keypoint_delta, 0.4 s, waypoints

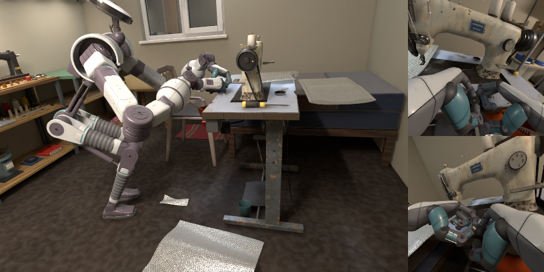R 59 368 1549, 27 63 73, 96 -17 -21, 4, tips 24 41 133, 26 76 136, 8 55 93. L 68 347 1550, -19 70 -69, -97 -4 23, 7, tips 25 -39 133, 27 -77 134, 9 -55 79. Base. Camera 1132, -3 39 92, 100 8 0

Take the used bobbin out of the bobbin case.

R509500497503499501494500503t500501500i499500500m500500500 L508500498508499498495499501t501490497i502509495m500500500 B500500500
